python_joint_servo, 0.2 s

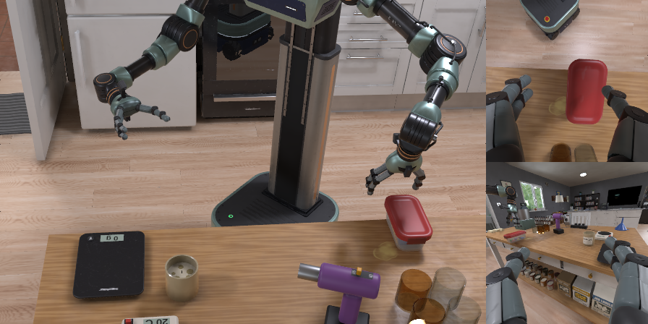R joints 31 5 50 96 -78 -9, 632 -60 970, 27 96 0, 96 -27 0, 116, tips 0 -67 146, 12 66 147, -12 66 147. L joints -2 70 79 79 -98 -56, 355 582 928, -20 -19 -96, -70 72 0, 108, tips 0 63 145, 12 -62 147, -12 -62 147. Torso joints 756. Camera 1652 1054 2005, -63 -47 -61, -62 78 4
right.servo_j([0.544, 0.091, 0.874, 1.683, -1.364, -0.154])
right.gripper.move(0.116)
right.move_thumb(0.000, -0.067, 0.146)
right.move_index(0.012, 0.066, 0.147)
right.move_middle(-0.012, 0.066, 0.147)
left.servo_j([-0.029, 1.222, 1.372, 1.385, -1.709, -0.985])
left.gripper.move(0.108)
left.move_thumb(0.000, 0.063, 0.145)
left.move_index(0.012, -0.062, 0.147)
left.move_middle(-0.012, -0.062, 0.147)
torso.move(0.756)

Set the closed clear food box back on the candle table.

finish()
